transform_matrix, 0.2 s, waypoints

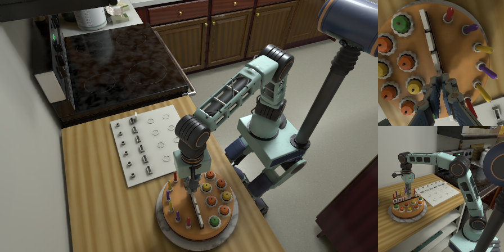R 503 223 1011, 0 1 -100, 99 -11 0, 6. Base. Camera 672 581 1759, -27 -61 -75, -92 39 1
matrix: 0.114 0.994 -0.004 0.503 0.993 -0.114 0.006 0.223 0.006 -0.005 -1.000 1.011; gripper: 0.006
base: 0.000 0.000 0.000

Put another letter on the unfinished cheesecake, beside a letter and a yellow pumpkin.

matrix: 0.113 0.994 -0.004 0.503 0.994 -0.113 0.006 0.223 0.006 -0.004 -1.000 1.004; gripper: 0.004
